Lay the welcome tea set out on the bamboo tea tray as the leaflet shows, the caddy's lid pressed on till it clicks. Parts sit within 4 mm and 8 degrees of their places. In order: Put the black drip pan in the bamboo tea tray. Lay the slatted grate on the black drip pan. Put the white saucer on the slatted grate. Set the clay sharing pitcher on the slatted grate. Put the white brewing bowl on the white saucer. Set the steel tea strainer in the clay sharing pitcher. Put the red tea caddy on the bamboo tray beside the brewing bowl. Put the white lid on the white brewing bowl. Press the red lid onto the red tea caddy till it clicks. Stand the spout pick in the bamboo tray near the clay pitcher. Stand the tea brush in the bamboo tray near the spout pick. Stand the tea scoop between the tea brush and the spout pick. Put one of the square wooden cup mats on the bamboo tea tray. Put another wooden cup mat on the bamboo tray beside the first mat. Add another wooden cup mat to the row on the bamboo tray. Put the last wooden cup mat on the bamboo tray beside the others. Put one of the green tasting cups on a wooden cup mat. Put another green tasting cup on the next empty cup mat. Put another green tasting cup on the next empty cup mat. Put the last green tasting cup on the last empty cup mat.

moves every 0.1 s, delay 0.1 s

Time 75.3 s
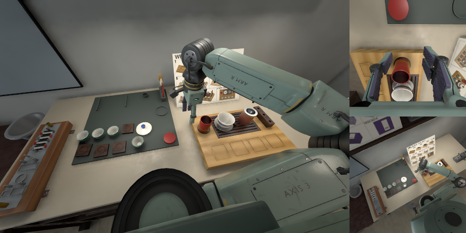C550 R515596333501600500479500598062e581547270 E489550

R445513503500500501500
R445513503e478506550
R446512503e475507549
R445513503e470501546
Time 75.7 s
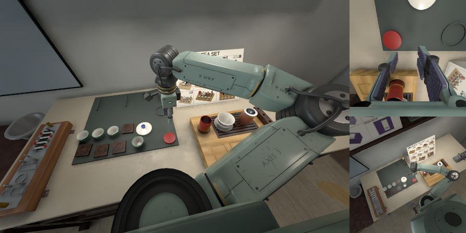C550 R492601334500600500479500598037e572544288 E489550

R445512503e466502545
R447513503e466514546
R452516503e466515541
R460517503
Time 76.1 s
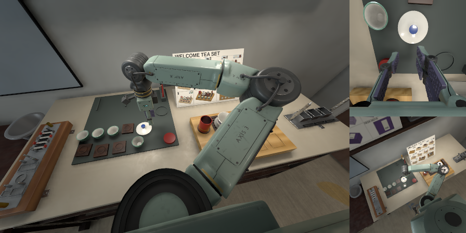C550 R470606335500600500479500598036e559547308 E489550

R474516501
R487513501
R496508501
hold
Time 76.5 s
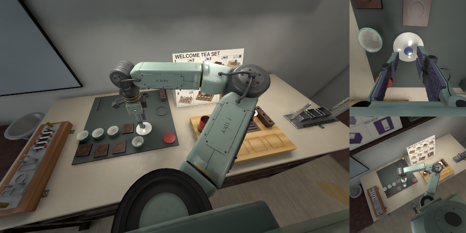C550 R460612335500600500479500598036e549549317 E489550

hold
hold
R501509500
R501518500
R500521500
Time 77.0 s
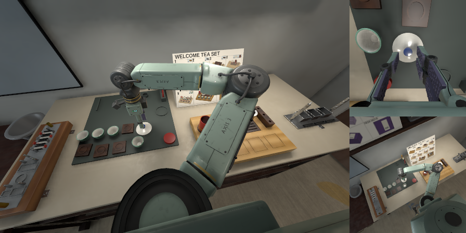C550 R461614335500600500479500598036e549550317 E489550

R500518501
R500510501
hold
hold
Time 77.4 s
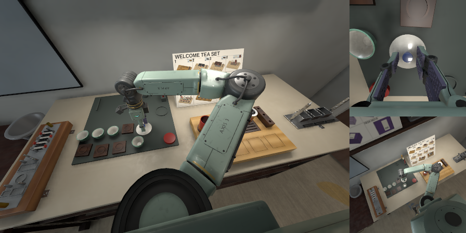C550 R461621336500600500479500598036e549554318 E489550

R500500500500500500478
hold
hold
hold
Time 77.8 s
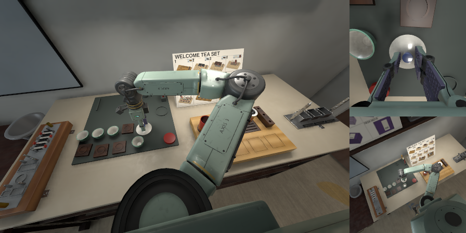C550 R461621336500600500479500598025e549554318 E489550

hold
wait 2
R500500499500500500493
R500500499500500500504
hold
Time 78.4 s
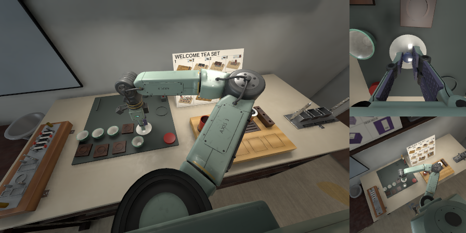C550 R461621335500600500479500598019e549554318 E489550

hold
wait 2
R501490500
R504479500
R513468501
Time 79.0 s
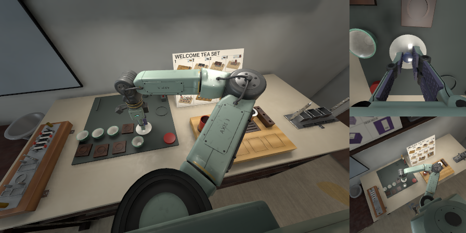C550 R461619335500600500479500598019e549553318 E489550

R523464501
R535464501
R543469500
R549475500
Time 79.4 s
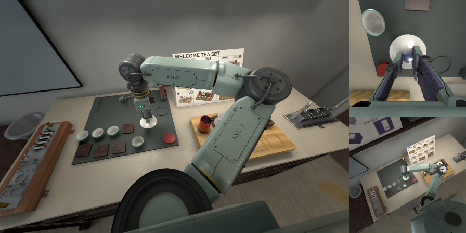C550 R472604336499600501479499598019e557548310 E489550

R551479500
R553483500
R555485501
R555488501
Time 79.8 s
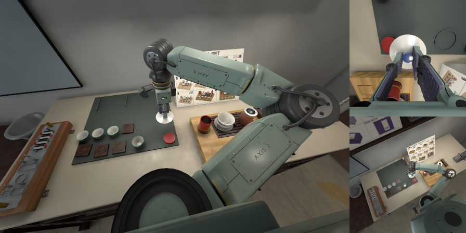C550 R493596336499600500479499598019e570549295 E489550

R555489500e521501459
R555490500e517493456
R554490500e514496459
R554491500e510495461
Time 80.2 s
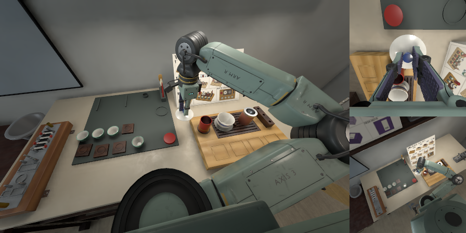C550 R515592336499600500479500598019e579550278 E489550

R556491501e507491461
R556491500e506495466
R554492500e506504474
R554496501e503499475
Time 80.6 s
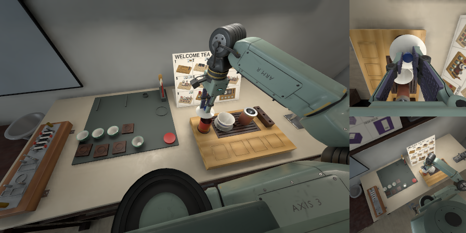C550 R538588336499600500479500598019e583548263 E489550

R555501501e501494475
R548510500e502500480
R539519500e504510487
R524523501e504512493
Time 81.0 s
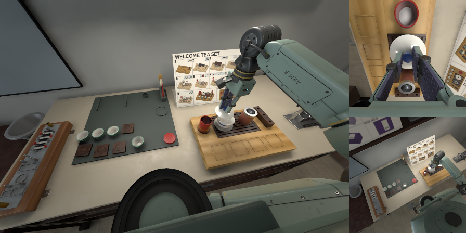C550 R559589337499600500479500598019e584548253 E489550

R511520501
R502511500
hold
R500500500
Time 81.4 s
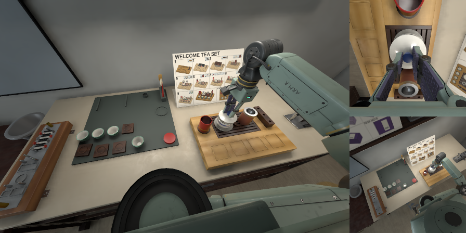C550 R563596337500600500479500598019e586552251 E489550

hold
R500501500
R499505501
R499510501
R499511501
R500508500
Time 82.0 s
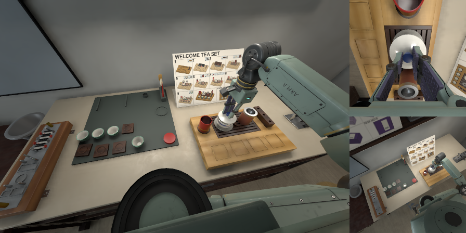C550 R563598337500600500479500598019e586553251 E489550

R500504500
hold
R500501500
hold
R500501500500500500510
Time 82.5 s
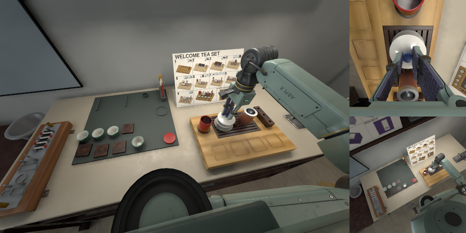C550 R563600337500600500479500598019e586554251 E489550

hold
hold
hold
R500499500
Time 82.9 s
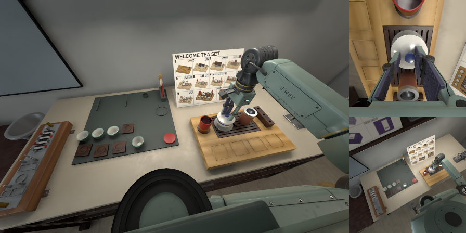C550 R563600337500600500479500598029e586554251 E489550

R500490500
R498481500500500500540
R487480497500500500540
R473485494500500500540
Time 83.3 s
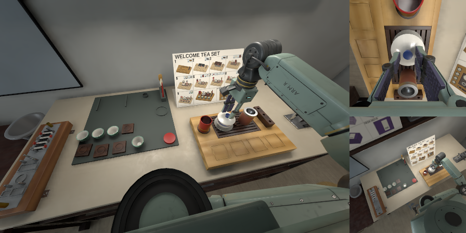C550 R562595337500600500479500598033e586553251 E489550

R459494491500500500535
R449500489
R443504487
R444505487
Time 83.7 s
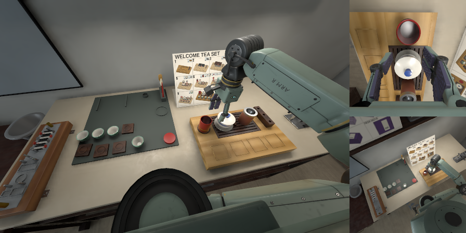C550 R545593333501600501480500598066e585549253 E489550

R443506487
R443507486e493487519
R444510487e491486523
R444514487e493498533
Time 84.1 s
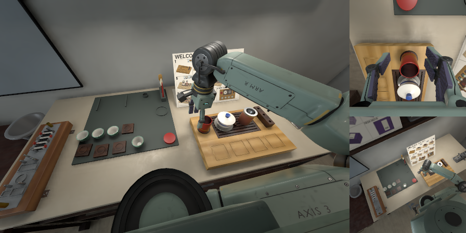C550 R522596327501600501479500598071e582544259 E489550

R446521488e494510541
R452527489e492509540
R460535491
R471537493
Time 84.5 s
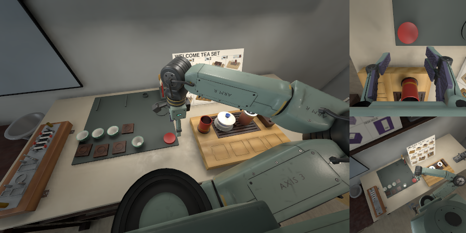C550 R501605322501600500479500598071e579545274 E489550

R485532497
R493524499
R498513500
hold
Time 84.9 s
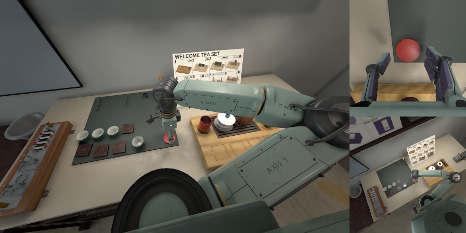C550 R495617321500600500479500598071e576547283 E489550

hold
R501500500
hold
hold
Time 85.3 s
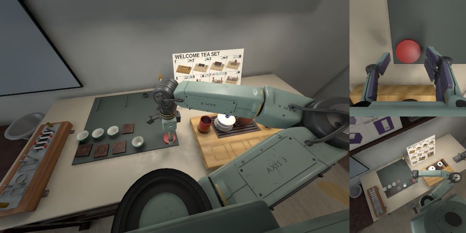C550 R495618321500600500479500598071e577548283 E489550

R500508501
R500517501
R500519501
R501515500
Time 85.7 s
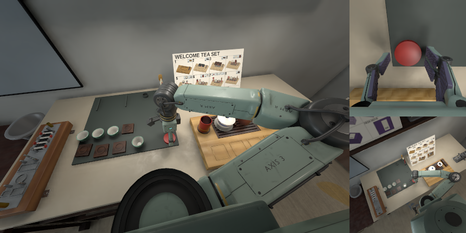C550 R495622321500600500479500598071e577549283 E489550

R501509500
hold
hold
hold
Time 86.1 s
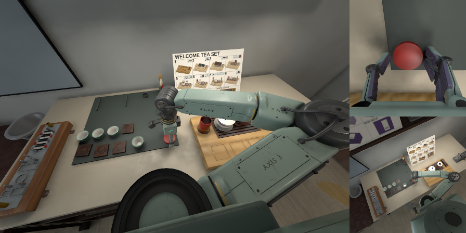C550 R495625321500600500479500598071e577551284 E489550

R500500500500500500476
hold
hold
hold
hold
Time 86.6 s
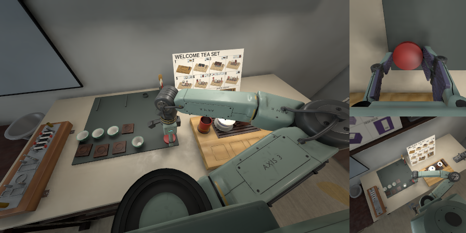C550 R495625321500600500480500598058e577551284 E489550

hold
hold
hold
hold
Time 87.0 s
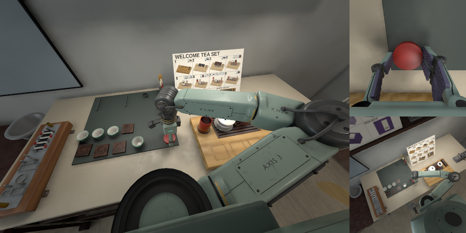C550 R495625321500600500479500598058e577551284 E489550

hold
R500489500
R501477500
R505464501
R510456502
